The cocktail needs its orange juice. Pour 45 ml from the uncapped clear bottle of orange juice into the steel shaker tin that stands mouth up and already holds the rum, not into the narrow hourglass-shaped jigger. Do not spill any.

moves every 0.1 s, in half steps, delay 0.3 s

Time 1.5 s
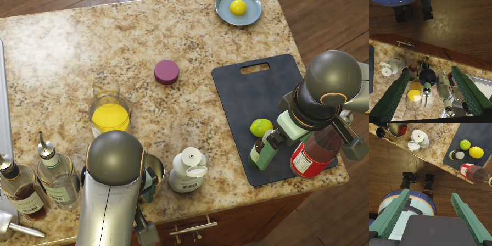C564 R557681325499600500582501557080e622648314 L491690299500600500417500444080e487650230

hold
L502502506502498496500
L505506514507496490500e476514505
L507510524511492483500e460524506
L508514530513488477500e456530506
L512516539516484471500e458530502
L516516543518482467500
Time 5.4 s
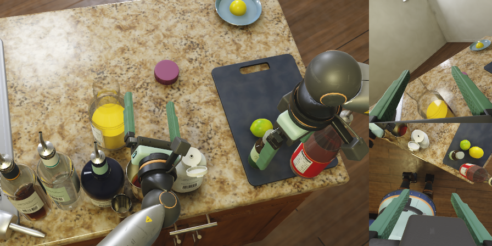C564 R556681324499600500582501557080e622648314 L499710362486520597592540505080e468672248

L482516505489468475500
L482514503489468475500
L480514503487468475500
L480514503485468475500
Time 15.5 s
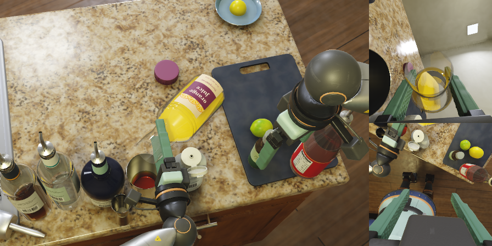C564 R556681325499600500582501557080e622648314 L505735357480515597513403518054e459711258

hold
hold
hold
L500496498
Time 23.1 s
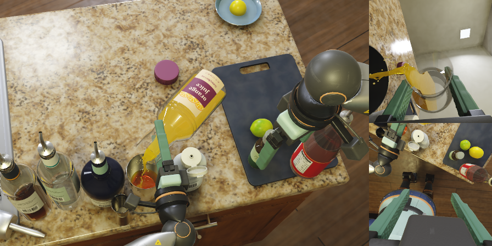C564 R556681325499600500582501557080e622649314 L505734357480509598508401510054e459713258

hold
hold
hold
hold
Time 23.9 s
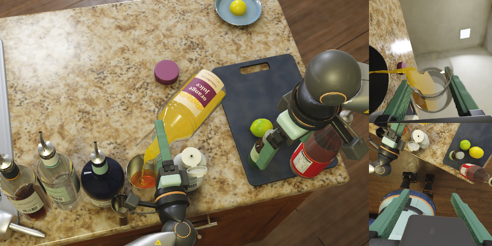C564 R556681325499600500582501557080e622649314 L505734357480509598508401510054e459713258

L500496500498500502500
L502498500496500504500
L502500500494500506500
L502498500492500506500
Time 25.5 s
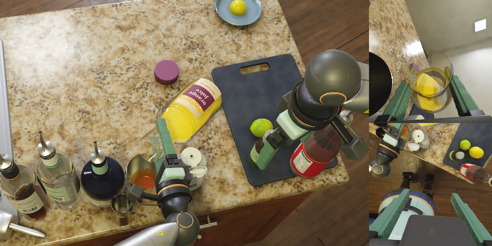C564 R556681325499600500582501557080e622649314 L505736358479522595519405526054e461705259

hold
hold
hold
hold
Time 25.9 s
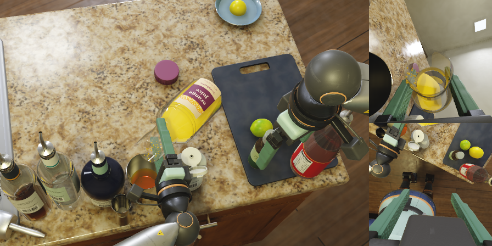C564 R556681325499600500582501557080e622649314 L505736358479522595519405526054e461705259

L494494504498500502500
L487492509492498506500
L479488515485498511500
L473486519481498513500
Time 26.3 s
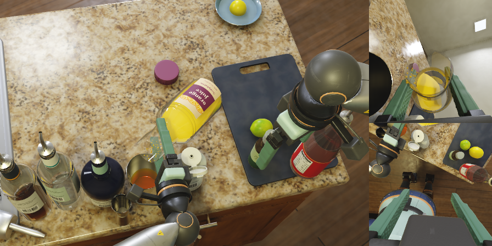C564 R556681325499600500582501557080e622649314 L505736358479522595519405526054e461705259

L469484520479496515500
L469484520477496515500
L471482520477498515500
L469482520479500517500
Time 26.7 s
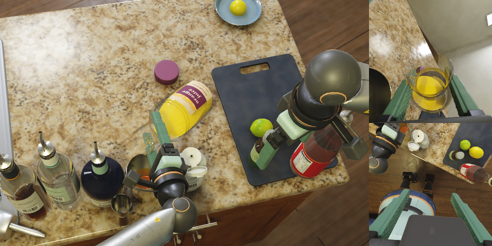C564 R556681325499600500582501557080e622649314 L500735361475534591528413540054e463698259

L467484520479500517500
L465486518477498515500
L467484518479500515500
L469484518479502517500
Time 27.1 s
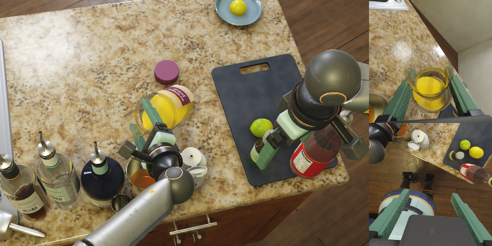C564 R556681325499600500582501557080e622649314 L494732366468548581540429558054e468689262

L467484518477502517500
L469486518477502517500
L467490518479504519500e534492530
L467492518477504519500e536498532
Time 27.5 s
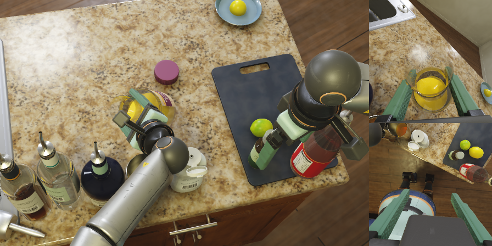C564 R556681325499600500582501557080e622649314 L486730370460559570549449571054e474685266

L467492518477504519500e536508536
L471498517477506517500e536514536
L473506515479506517500e536518534
L479512513483504515500e532522530
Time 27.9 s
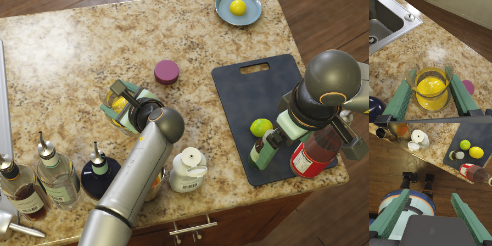C564 R556681325499600500582501557080e622648314 L479728374452566558557473578054e482684272

L488522507489502509500e519520523
L494528502494502506500e509516515
Re502494502 L498526500e502514508
L500520498
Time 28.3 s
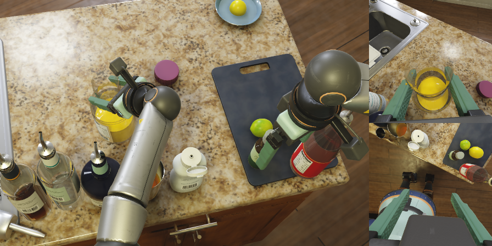C564 R556681325499600500582501557080e622649314 L473730378445568548562494578054e490688278

L500512498498500502500
L502510498
hold
L502496498500500500500
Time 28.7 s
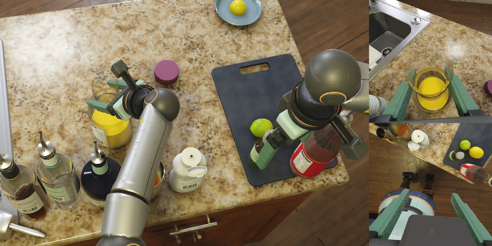C564 R556681325499600500582501557080e622648314 L472736378444568547562498578054e490691280

hold
L500496498
hold
hold
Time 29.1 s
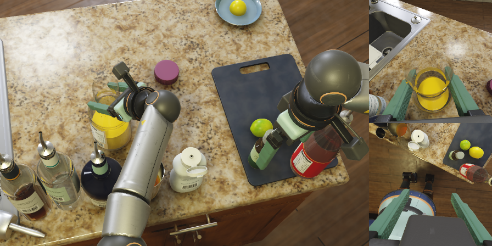C564 R556681325499600500582501557080e622648314 L473738378443568546563499578054e491692281

L500498498
hold
hold
L500500498498500502526
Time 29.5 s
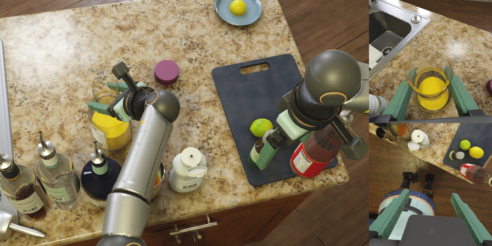C564 R556681325499600500582501557080e622648314 L472738378443568546563499578054e491692281

hold
hold
hold
hold
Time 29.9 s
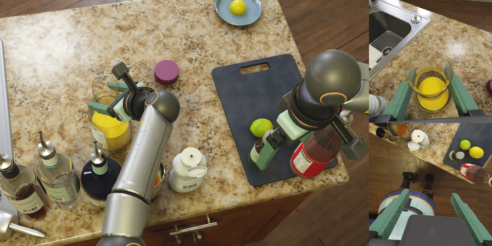C564 R556681325499600500582501557080e622648314 L472738378443568546563500578054e491692280

hold
hold
L508492494
L519478485
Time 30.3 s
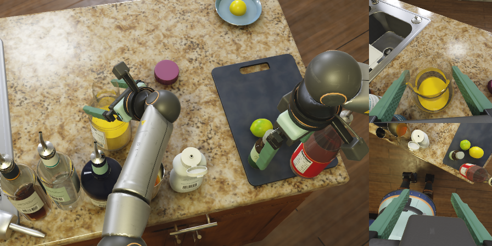C564 R556681325499600500582501557080e622648314 L472738378443568546563500578080e491692281

L533460474
L548446466
L552440463
L550442463e505452476
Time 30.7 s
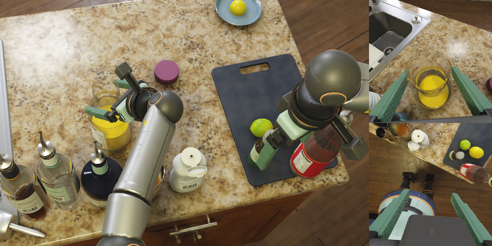C564 R556681325499600500582501557080e622648314 L474736377443568546563501578080e491690280

L542452466e509458480
L531462474
L517480487500500498500
hold
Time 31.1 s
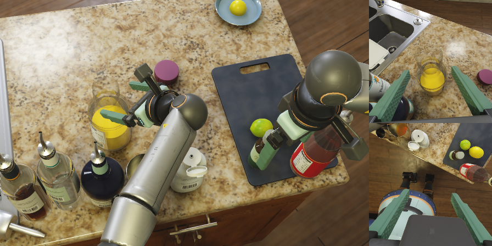C564 R556681324499600500582501557080e622648314 L484724369443568546563500578080e490680275

hold
hold
hold
hold
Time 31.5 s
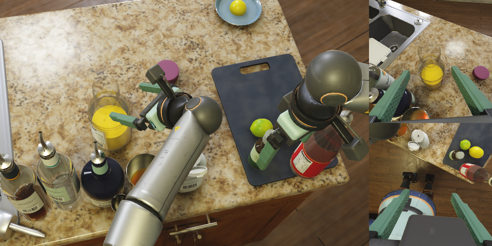C564 R557681324499600500582501557080e622648314 L489718365443568546563500578080e491676273

L500502502
hold
hold
hold
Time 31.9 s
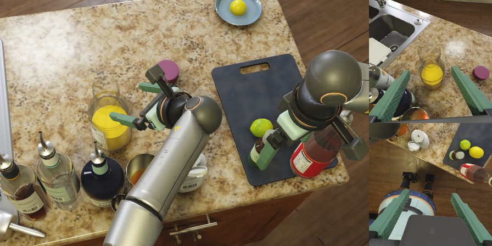C564 R557681324499600500582501557080e622648314 L489718365443568546563500578080e491676273

hold
hold
hold
hold
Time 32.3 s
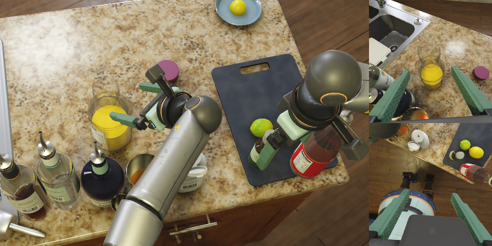C564 R557681324499600500582501557080e622648314 L489719365443568546563500578080e491677273

hold
hold
hold
hold
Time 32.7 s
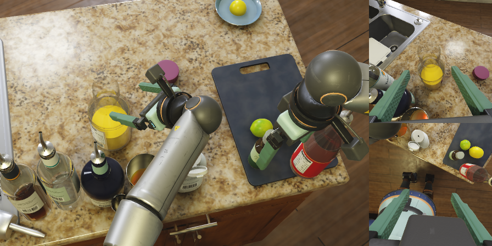C564 R557681324499600500582501557080e622648314 L489719365443568546563500578080e491677273

hold
hold
hold
hold
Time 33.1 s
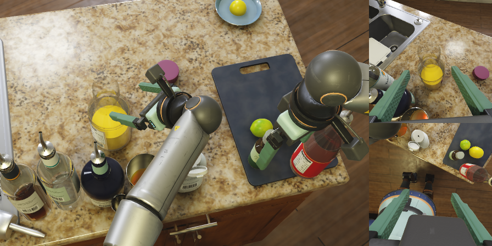C564 R557681324499600500582501557080e622648314 L489719365443568546563500578080e491676273

hold
hold
hold
hold
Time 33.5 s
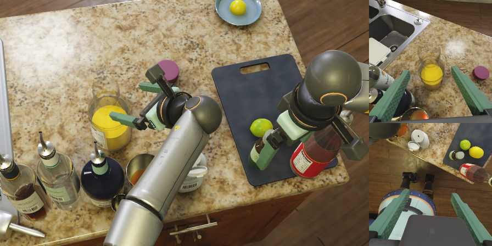C564 R557681324499600500582501557080e622648314 L489719365443568546563500578080e491676273

done
